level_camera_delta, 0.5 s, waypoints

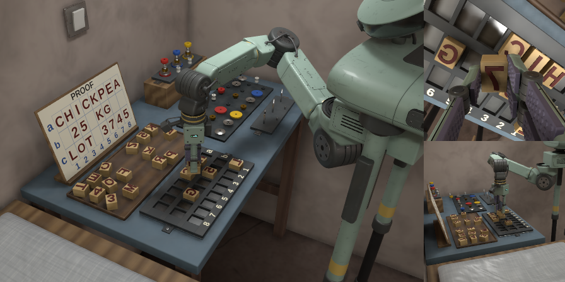R -37 765 972, 0 100 1, -9 -1 100, 27. Base. Camera 852, 1 58 82, 100 -2 0

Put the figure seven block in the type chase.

R543516415499564499493 B500500500
